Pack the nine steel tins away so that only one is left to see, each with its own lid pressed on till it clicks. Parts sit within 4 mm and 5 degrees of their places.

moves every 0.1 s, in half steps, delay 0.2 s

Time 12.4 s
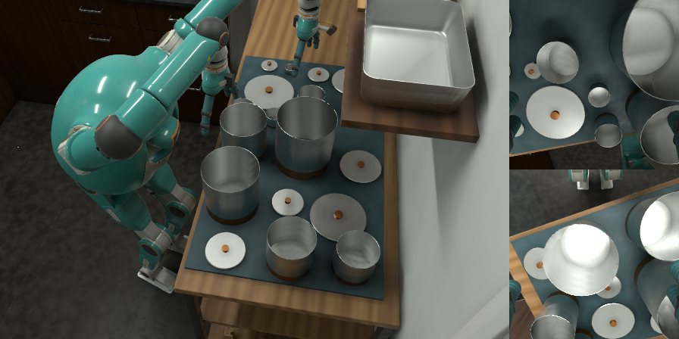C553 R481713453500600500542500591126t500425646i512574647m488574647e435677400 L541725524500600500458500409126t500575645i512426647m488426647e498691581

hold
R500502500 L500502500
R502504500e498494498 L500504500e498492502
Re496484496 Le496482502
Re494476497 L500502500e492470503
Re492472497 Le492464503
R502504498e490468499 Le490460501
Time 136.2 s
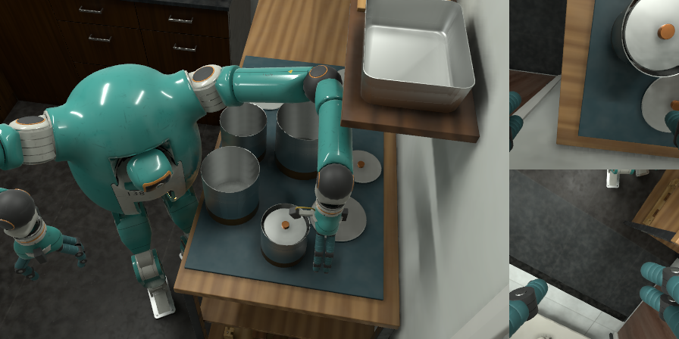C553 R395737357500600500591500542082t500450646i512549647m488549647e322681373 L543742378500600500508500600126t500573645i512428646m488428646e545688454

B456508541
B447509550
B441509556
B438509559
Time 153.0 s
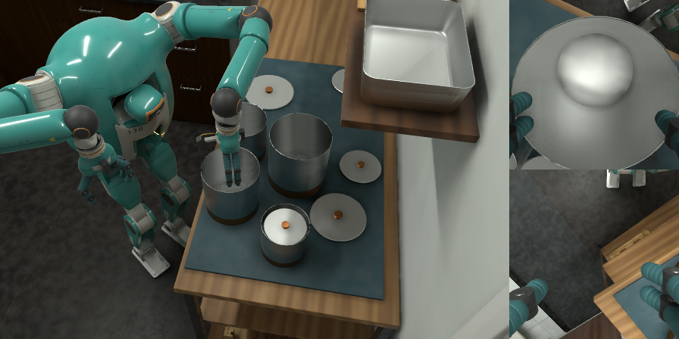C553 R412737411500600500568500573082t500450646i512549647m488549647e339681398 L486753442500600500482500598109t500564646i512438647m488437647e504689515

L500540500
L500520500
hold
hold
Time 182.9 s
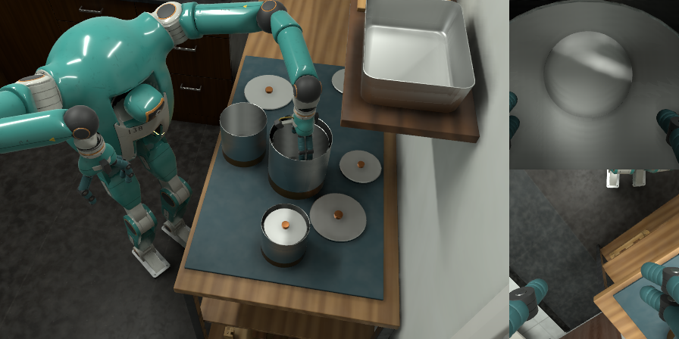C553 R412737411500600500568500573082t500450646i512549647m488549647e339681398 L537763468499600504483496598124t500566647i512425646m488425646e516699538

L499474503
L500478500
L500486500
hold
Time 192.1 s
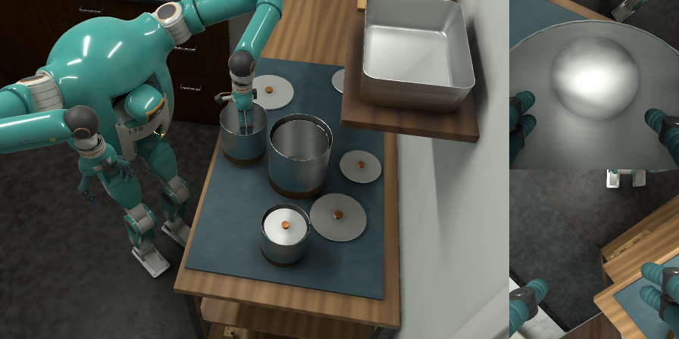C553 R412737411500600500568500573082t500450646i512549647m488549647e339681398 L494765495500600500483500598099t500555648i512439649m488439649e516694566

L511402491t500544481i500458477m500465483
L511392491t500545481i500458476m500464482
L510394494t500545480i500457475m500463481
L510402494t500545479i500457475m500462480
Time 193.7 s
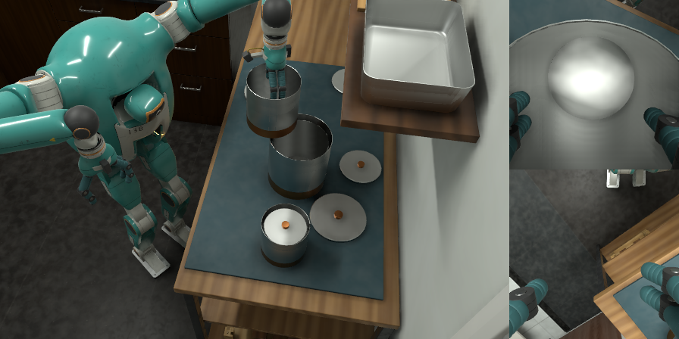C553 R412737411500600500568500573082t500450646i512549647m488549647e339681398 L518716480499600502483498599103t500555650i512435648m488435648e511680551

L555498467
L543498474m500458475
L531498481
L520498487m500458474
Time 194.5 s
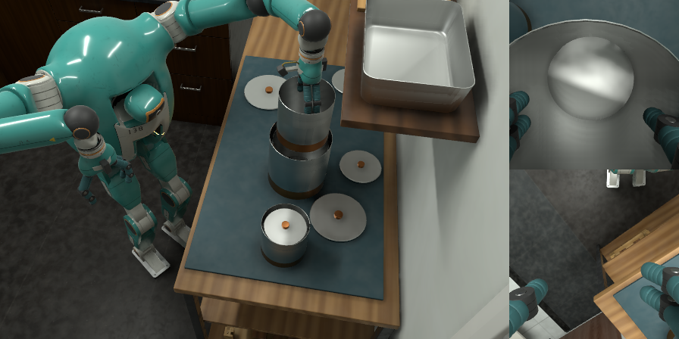C553 R412737411500600500568500573082t500450646i512549647m488549647e339681398 L537716468499600502483498599103t500554650i512434648m488434648e509682533

L501500502499500498500
L501502502
L501506502497500499500
L500508500
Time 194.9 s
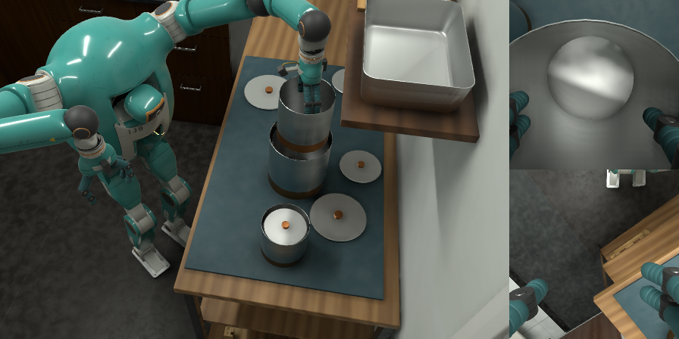C553 R412737411500600500568500573082t500450646i512549647m488549647e339681398 L537717468500600501483499599103t500554650i512434648m488434648e509682534

L500512500
L500518500
L498524501
L498526501
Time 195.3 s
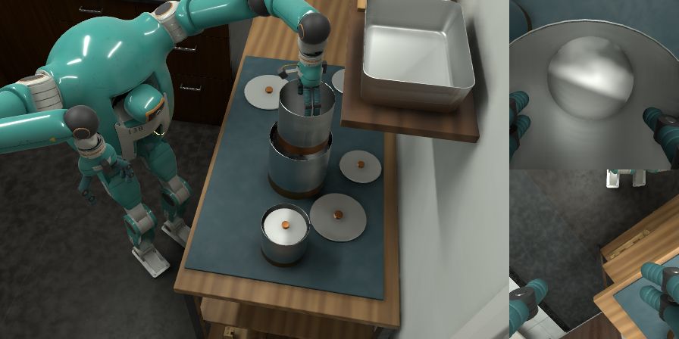C553 R412737411500600500568500573082t500450646i512549647m488549647e339681398 L537720468500600500483500599103t500554650i512434648m488434648e510683535

L500522500
L500516500
hold
hold
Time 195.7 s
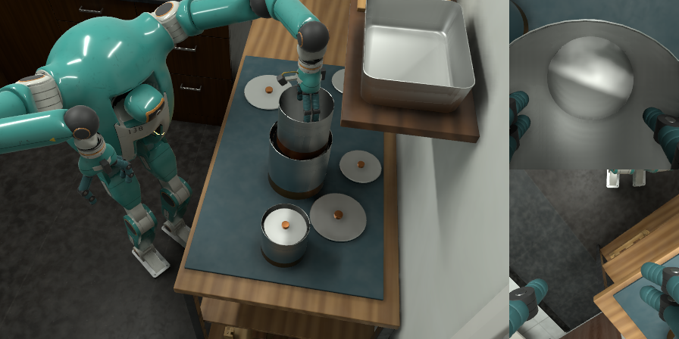C553 R412737411500600500568500573082t500450646i512549647m488549647e339681398 L537725469500600500483500599103t500554650i512434648m488434648e512685536

hold
L498510501
L498524501e504504507
L500542500e506510510
L500556500
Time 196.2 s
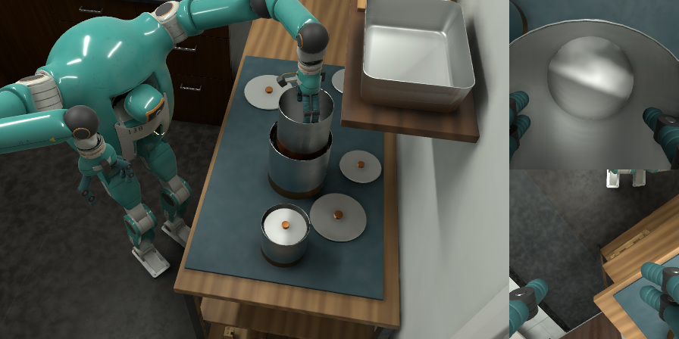C553 R412737411500600500568500573082t500450646i512549647m488549647e339681398 L537727469500600500483500599103t500554650i512434648m488434648e512686538

L498574501
L498584501
L501584502
L501578502
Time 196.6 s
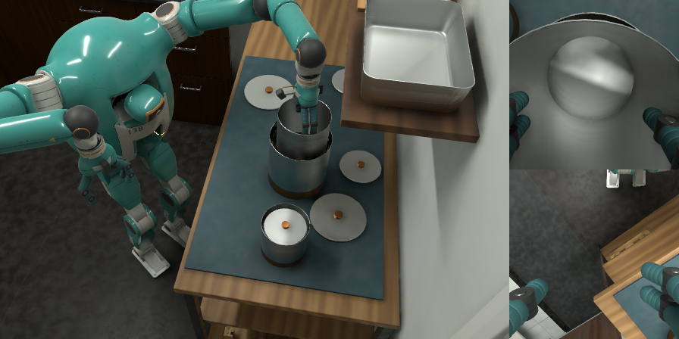C553 R412737411500600500568500573082t500450646i512549647m488549647e339681398 L537741469500600501483499599103t500554650i512434648m488434648e515692540

L498564501e507522503
L498552501e504514502
L500536500
L500526500i500457474
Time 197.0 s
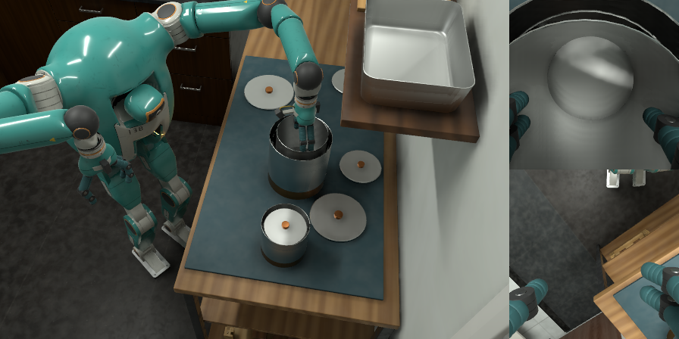C553 R412737411500600500568500573082t500450646i512549647m488549647e339681398 L537756469500600501483499599103t500554650i512434648m488434648e517697541

L499510498
hold
hold
Li500458474
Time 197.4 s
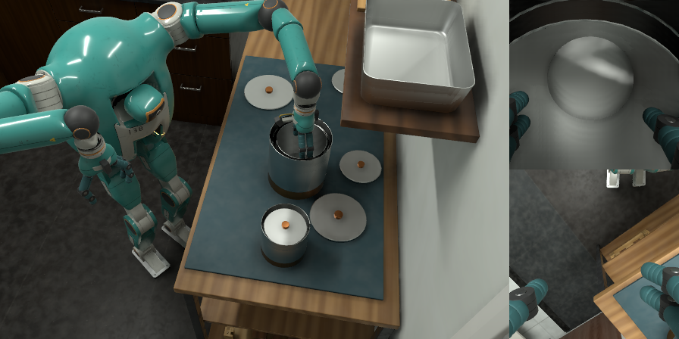C553 R412737411500600500568500573082t500450646i512549647m488549647e339681398 L537762469500600500483500599103t500554650i512434648m488434648e517700541

hold
L498506501
L496514500
L496520500502500499500
L498518501
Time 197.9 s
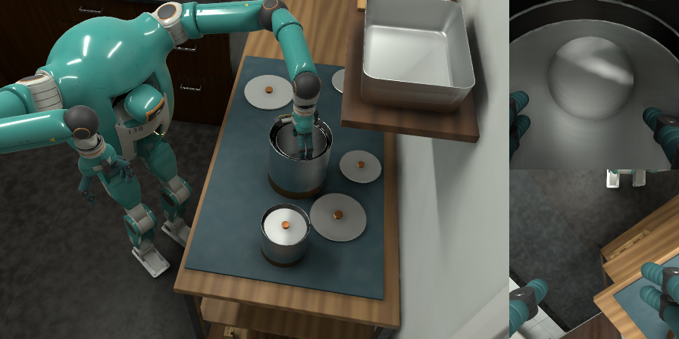C553 R412737411500600500568500573082t500450646i512549647m488549647e339681398 L537764469500600500483500599103t500554650i512434648m488434648e517700541

L500514500
L500510500t500530488i500478489m500478489
L499504498t500511497i500497499m500498499
L501500497t500496499i500510502m500511502
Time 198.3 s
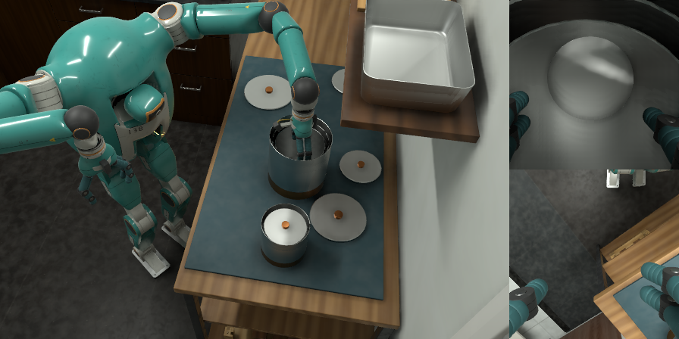C553 R412737411500600500568500573082t500450646i512549647m488549647e339681398 L537767469500600501483499599103t500554650i512434648m488434648e518702541

L501500495498500501500t500481498i500522502m500523502
Lt500475498i500525502m500526502
L501500497t500477497i500521500m500522500
L501498497t500486496i500514498m500515498
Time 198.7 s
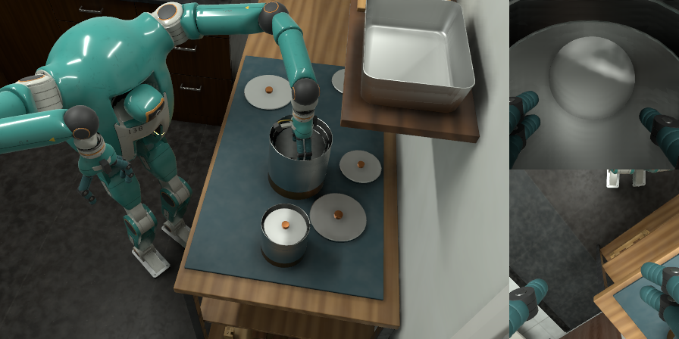C553 R412737411500600500568500573082t500450646i512549647m488549647e339681398 L537767468500600500483500599071t500540649i512452650m488452650e518702541

L501498497t500525498i500485496m500484497
Lt500530499i500480497m500478497
Lt500528499
hold
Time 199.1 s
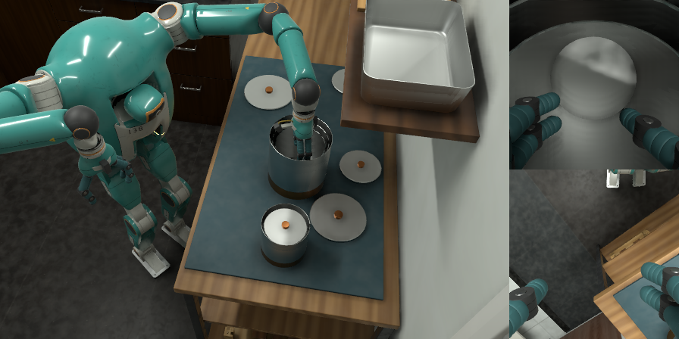C553 R412737411500600500568500573082t500450646i512549647m488549647e339681398 L537767467500600500483500599079t500547647i512451648m488451648e518702540

R500500500 L500498500t500497499i500502499m500503499
L500486500t500494500
L500468500
L500444500t500494500
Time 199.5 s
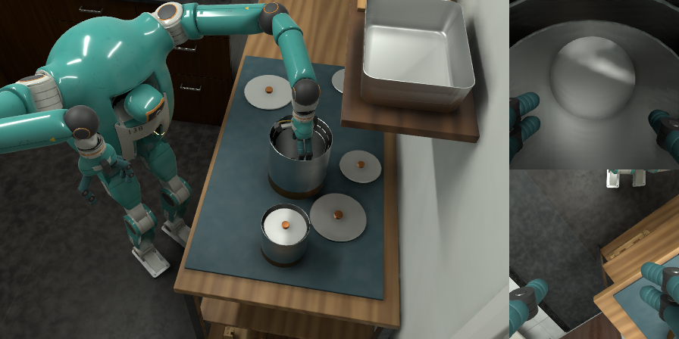C553 R412737411500600500568500573082t500450646i512549647m488549647e339681398 L537766468500600500483500599091t500555646i512446647m488446646e518702540

L499428498t500487500i500507501m500508501
L499422498t500502500i500502500m500503500
L500430500t500496500i500509500m500508500
L500450500t500507500i500498500m500497500
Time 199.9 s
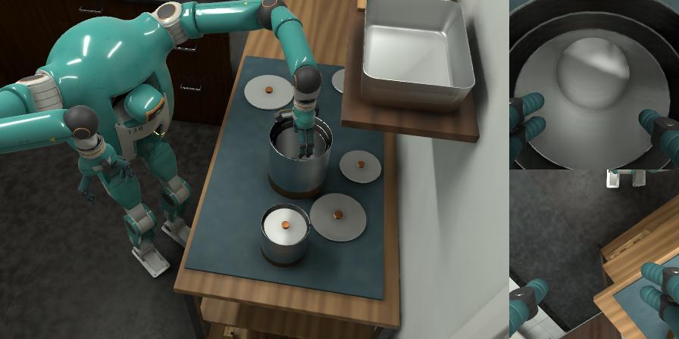C553 R412737411500600500568500573082t500450646i512549647m488549647e339681398 L537752467500600500483500599077t500545646i512451647m488452647e516697540

L502468499m500497500
L500484500
L500494500
hold
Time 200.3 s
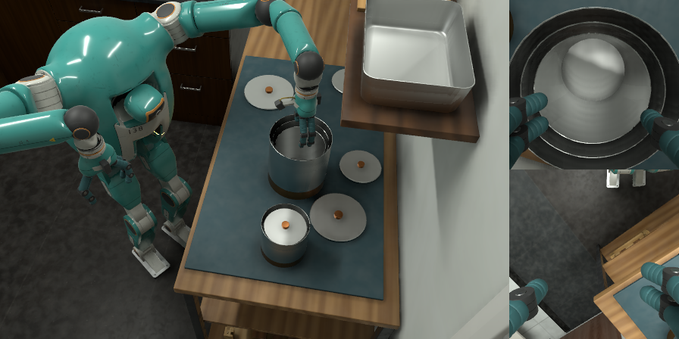C553 R412737411500600500568500573082t500450646i512549647m488549647e339681398 L537744467500600500483500599085t500552646i512450647m488450647e515694539

hold
L500490500t500495500i500504500m500504500e496488498
L500480500
L500480500
L500488500t500494500i500503500m500504500
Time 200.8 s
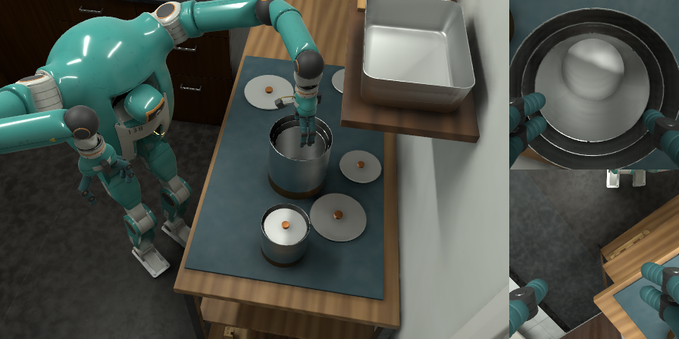C553 R412737411500600500568500573082t500450646i512549647m488549647e339681398 L537744468500600500483500599085t500552646i512450647m488450647e515693539

L500500500500502500500t500500499i500501500m500501500
L500510500t500498500i500504500m500505500
L500510500t500491500i500509500m500509500
Lt500501500i500500499m500499500
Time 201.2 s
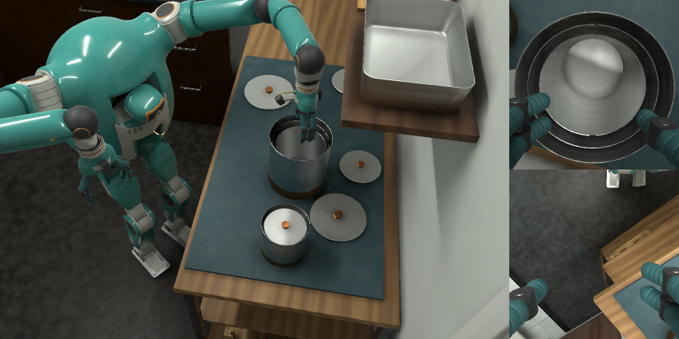C553 R412737411500600500568500573082t500450646i512549647m488549647e339681398 L537741467500600500483500599074t500545646i512453647m488454647e515691539

Lt500503500i500497500
Li500495500
hold
B501500500
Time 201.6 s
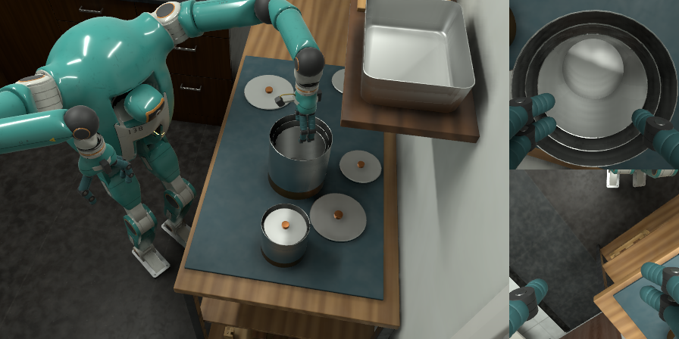C553 R412737411500600500568500573082t500450646i512549647m488549647e339681398 L537742467500600500484500599073t500546646i512455647m488456647e515692539

B509501500
B523502499
B538503499
B550503499
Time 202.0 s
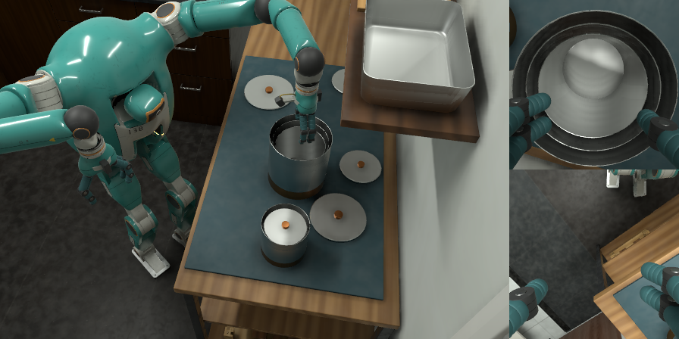C553 R413737410500600500568500573082t500450646i512549647m488549647e342681396 L538741467500600500484500599076t500547646i512454647m488454647e518692536

B557504499
B556504498
B549504498
B539503499
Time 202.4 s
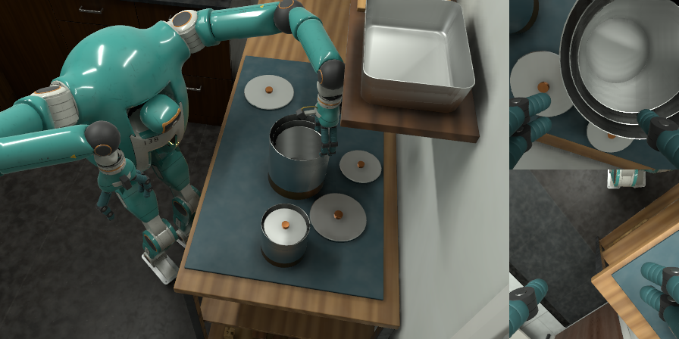C553 R428737397500600500568500573082t500450646i512549647m488549647e355681385 L553742454500600500484500599076t500547646i512454647m488454647e531692526

B524502500
hold
hold
hold
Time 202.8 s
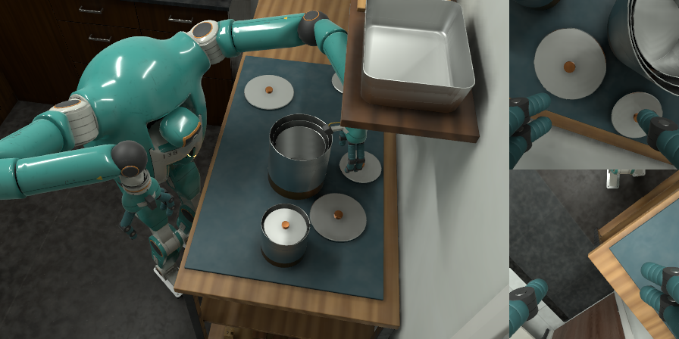C553 R443737385499600500569500573082t500450646i512549647m488549647e369681374 L568743441500600501484499599076t500547646i512454647m488454647e545692514

hold
hold
hold
hold
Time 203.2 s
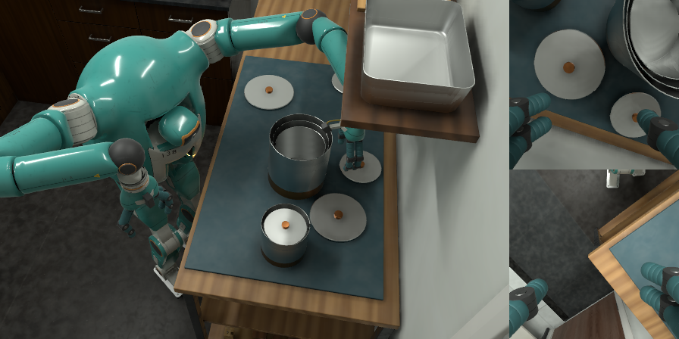C553 R441737387500600500569500573082t500450646i512549647m488549647e368681375 L566742443500600500484500599076t500547646i512454647m488454647e544692514

hold
hold
L502502499
L504502502t500494500i500505500m500506500
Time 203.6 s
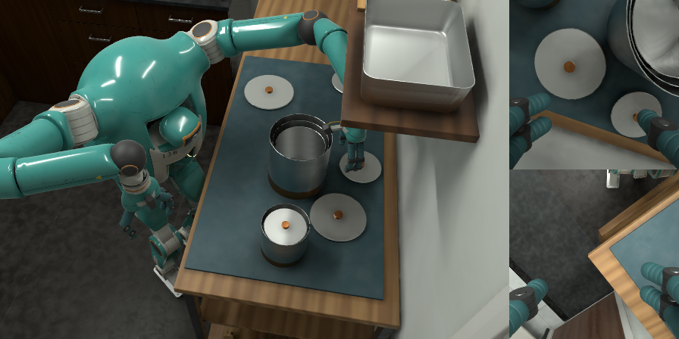C553 R441737387500600500569500573082t500450646i512549647m488549647e368681375 L566742443500600500484500599076t500547646i512454647m488454647e544692514

L508506514t500488500i500512500m500512500
L518518529m500512500
L530538545500502500500t500489500i500512500m500512500
L538558554t500492500m500507500
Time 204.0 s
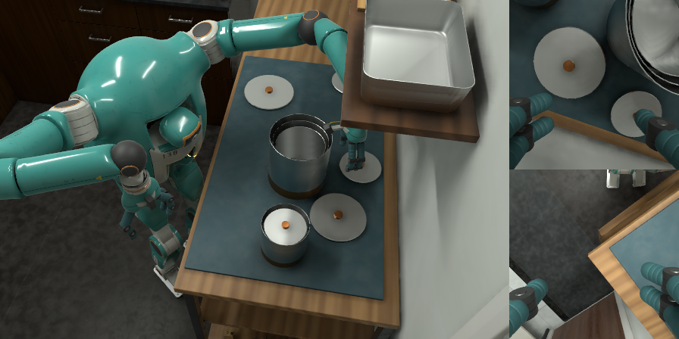C553 R441737387500600500569500573082t500450646i512549647m488549647e368681375 L567743444500600500484500599063t500540646i512460647m488461647e545693517

L545570561500502500500t500491498i500507499m500507499
L546574563500502500500t500496500i500504500m500504500
L544578564500502500500t500492498i500507499m500506499e508526547
L542580561500502500500t500501500i500501500m500500501
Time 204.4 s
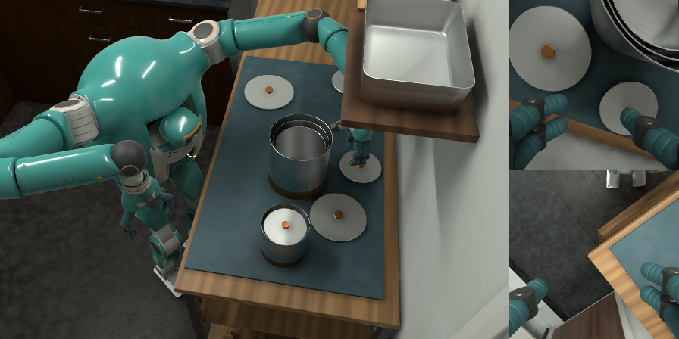C553 R441737387500600500569500573082t500450646i512549647m488549647e368681375 L576756456500600500486500599042t500529645i512470647m488470646e548699527

L540580557500502500500t500495499i500504499m500504499
L539580556500502500500t500502501i500500501m500500501
L535574549t500496500i500504500m500504500
L526562538t500502501i500499500m500500501
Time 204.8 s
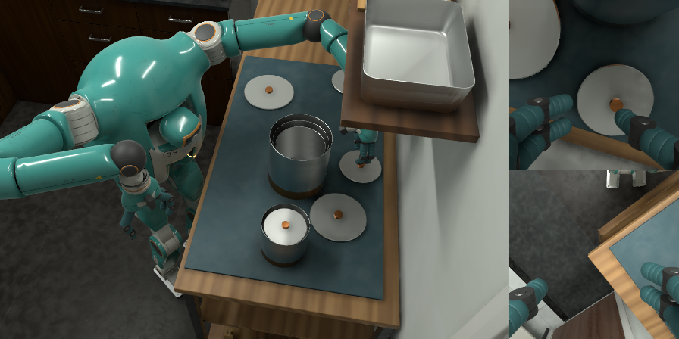C553 R441737387500600500569500573082t500450646i512549647m488549647e368681375 L585773469500600500487500599036t500526644i512474646m488473646e549706535

L519542526
L512526516i500498500
hold
R500500500 L501504502
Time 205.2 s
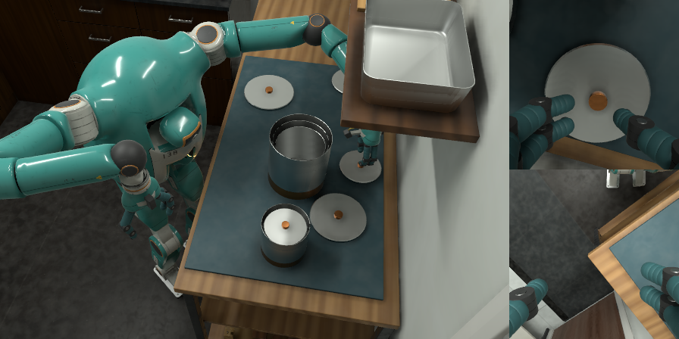C553 R441737387500600500569500573082t500450646i512549647m488549647e368681375 L590785476500600500488500599036t500527645i512474646m488474647e550710538

hold
L500500500500502500500
hold
hold
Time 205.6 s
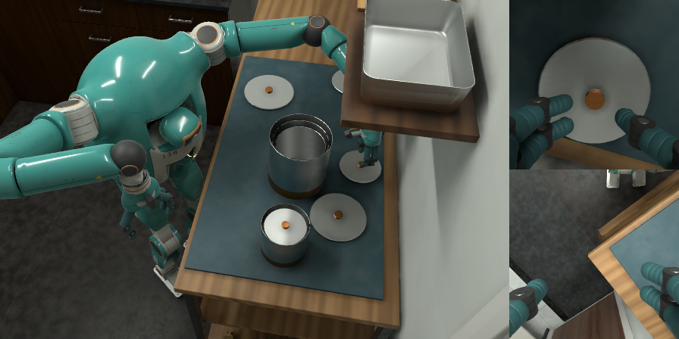C553 R441737387500600500569500573082t500450646i512549647m488549647e368681375 L591786477500600500488500599036t500527645i512473646m488474647e550711538

L500514500t500496500i500505500m500504499
L498530501t500493498i500505499m500506498
L498536501t500497500i500503500m500503500
L500532500t500494498i500505499m500505499e500508493
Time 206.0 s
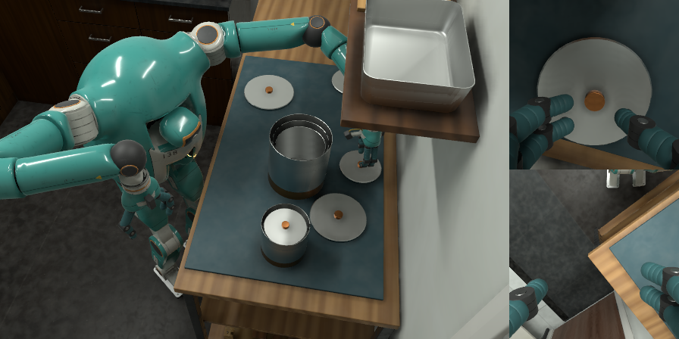C553 R441737387500600500569500573082t500450646i512549647m488549647e368681375 L591788477500600500488500599033t500526645i512475646m488476647e550711538

L499526498t500487496i500511497m500511497
L499518498t500498500i500502500m500502500
Lt500504502i500498501m500497501
Lt500509503i500494502m500493502
